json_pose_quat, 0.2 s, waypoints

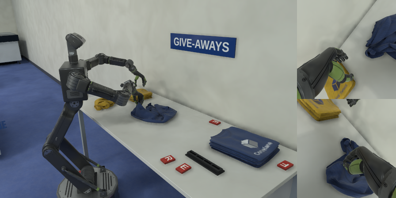R 480 116 93, -3 -2 -100, 80 59 -3, 0, tips 16 49 121, 20 59 125, 4 56 125, -13 51 122, -28 53 109. L 542 339 192, -9 -1 -100, -99 -7 9, 56, tips 15 -12 124, 21 -82 125, 4 -82 125, -13 -83 122, -27 -85 109. Base. Camera 237 -1802 828, 16 93 -34, 98 -19 -3
{"right": {"position": [0.480, 0.116, 0.093], "rotation": [0.008, -0.451, -0.893, 0.015], "gripper": 0.000, "thumb": [0.016, 0.049, 0.121], "index": [0.020, 0.059, 0.125], "middle": [0.004, 0.056, 0.125], "ring": [-0.013, 0.051, 0.122], "little": [-0.028, 0.053, 0.109]}, "left": {"position": [0.542, 0.339, 0.192], "rotation": [0.036, 0.729, -0.682, -0.028], "gripper": 0.056, "thumb": [0.015, -0.012, 0.124], "index": [0.021, -0.082, 0.125], "middle": [0.004, -0.082, 0.125], "ring": [-0.013, -0.083, 0.122], "little": [-0.027, -0.085, 0.109]}, "base": [0.000, 0.000, 0.000]}

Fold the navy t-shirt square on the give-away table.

{"right": {"position": [0.461, 0.103, 0.108], "rotation": [0.006, -0.474, -0.880, 0.011], "gripper": 0.001, "thumb": [0.022, 0.080, 0.099], "index": [0.020, 0.033, 0.113], "middle": [0.005, 0.044, 0.119], "ring": [-0.013, 0.052, 0.122]}, "left": {"gripper": 0.055, "middle": [0.004, -0.083, 0.125], "little": [-0.027, -0.086, 0.109]}}
